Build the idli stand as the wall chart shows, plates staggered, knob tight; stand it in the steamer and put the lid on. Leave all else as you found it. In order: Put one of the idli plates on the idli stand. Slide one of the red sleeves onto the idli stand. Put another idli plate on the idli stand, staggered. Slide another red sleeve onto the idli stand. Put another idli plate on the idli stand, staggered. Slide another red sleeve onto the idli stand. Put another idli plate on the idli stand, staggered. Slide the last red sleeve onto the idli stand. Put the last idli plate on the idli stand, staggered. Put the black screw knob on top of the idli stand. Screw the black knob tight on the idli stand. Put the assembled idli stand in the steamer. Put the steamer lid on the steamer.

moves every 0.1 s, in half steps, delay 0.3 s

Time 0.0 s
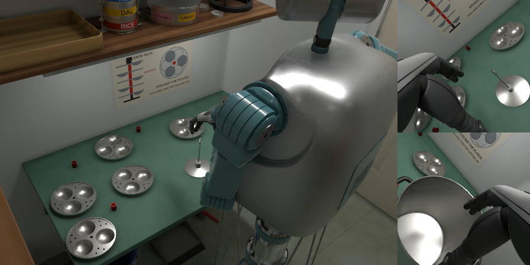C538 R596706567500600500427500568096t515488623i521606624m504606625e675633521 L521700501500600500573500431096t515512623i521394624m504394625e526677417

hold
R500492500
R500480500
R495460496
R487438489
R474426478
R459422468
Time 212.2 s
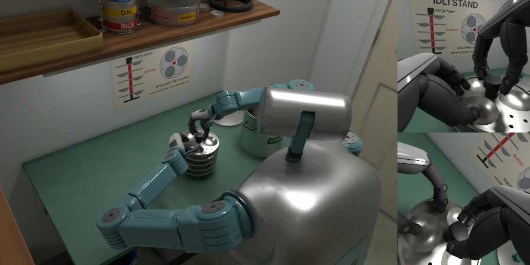C538 R515716525500600500430500572040t515519624i522575625m504574625e603669530 L506722515549564559558527423034t515478624i521429626m504429625e460703404

R502502499500462500500t500501500 Lm499501500
R502502496499422498500t501506499i499497499m500499500e547500510
R504500500498408501500t500501500i500499500
R503498501498406501500t500504500i500498500
R501500502500408500500t500498500i500501500 Lm500501501
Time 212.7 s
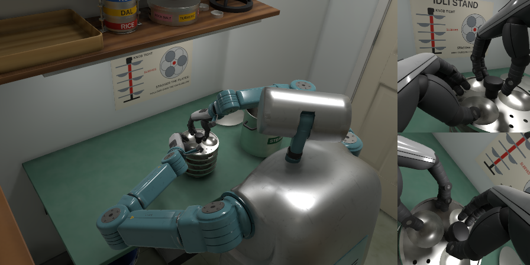C538 R515717524501600500413501550039t515520624i521574625m504575625e607669531 L506722515549564559558527423034t515478624i521429626m504429625e460703404

R499500503501414502500t500501500i500499500m500499500
R500500500499444503500t500504500i500496500m500496500
R500500500498478501500t500504500
Ri500496500m500496500
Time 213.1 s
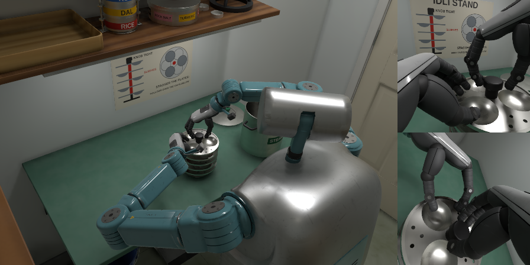C538 R516717524501600500401501485037t515521624i521573625m504574625e610672531 L506721514549564559558527423034t515478624i521429626m504429626e460703404

Rt500504499m500499500
Rt501516496i499490498m500496499
Rt502526491i499484495m500493497 Lm499501500
Rt502525492 Lm499501499
Ri499484496m500492498
Rt502522493i499485496
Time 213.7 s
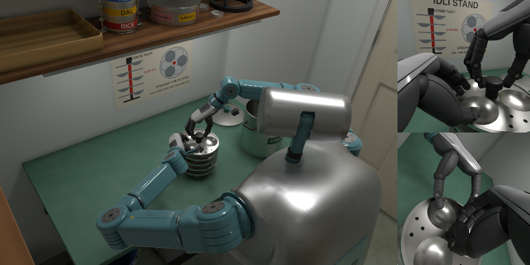C538 R516716524500600499403500475027t515527624i521569625m504569625e610673531 L506721514549564559558527423034t515478624i521429626m504429626e460703404

Rt502520494i499486496m501493498
R498502501502514499500i500487496m501494498
R498502501502532499500t502519494
R500502500500540500500t502517495i499489497m500495498e510482501
R500502500500540500500t503515496i499491498m500495499 Lm500502500
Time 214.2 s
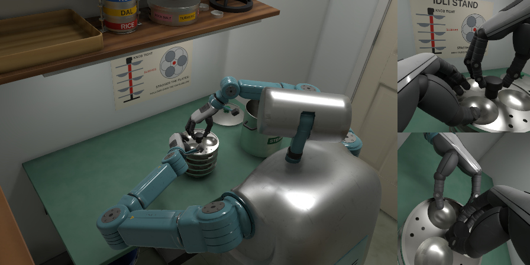C538 R516716524500600499403500477027t515527624i521568625m504569625e610673531 L506722514549564559558527423034t515478624i521429626m504428625e460703404

R499502503500540500500t503514497
R499502503500540500500m500495499
R499502503500540500500t504514497i499491498
R499502503500540500500t505513497i499493498m500496499 Lm499503500
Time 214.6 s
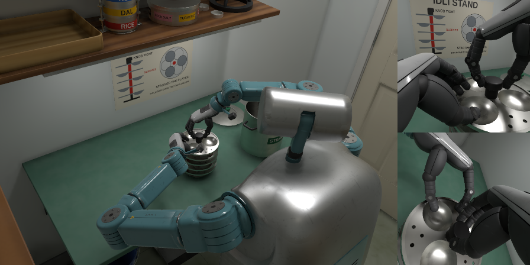C538 R516716524501600500400501505027t513527624i522568625m504570625e611670531 L506722514549564559558527423034t515478624i521429626m504428625e460703404

R501502502500542500500t506511498i499494499
R500502500500542500500t505510498m500497499
R498502501500540500500
R498502501500540500500t504509498i498494498e477490497
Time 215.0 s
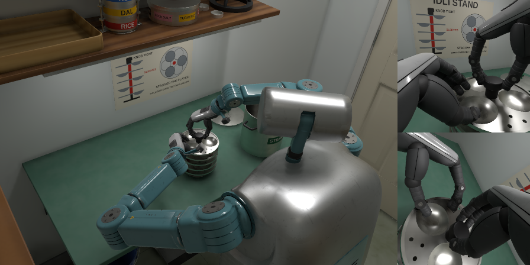C538 R515716524500600500406500534027t514526624i522568625m504570625e610669531 L506721514549564559558527423034t515478624i521429626m504428625e460703404

R501502502499542498500t504508498
R501502502499540498500t503506499i499496499m500498499
R501502502500526500500t501502500i500498500m500499500
Rt500499500i501500500m500501500
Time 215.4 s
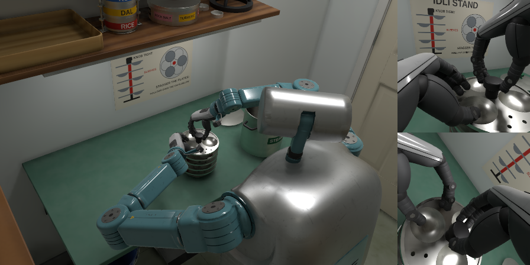C538 R515716524500600500420500560028t514526624i522569625m504570625e605667530 L506721514549564559558527423034t515478624i521429626m504428626e460703404

R500502500i500501500 Lm500503499
Rt500498500i500501500m500502500
Rt500498500i500502500m500503500
Rt500494500i500505500m500505500
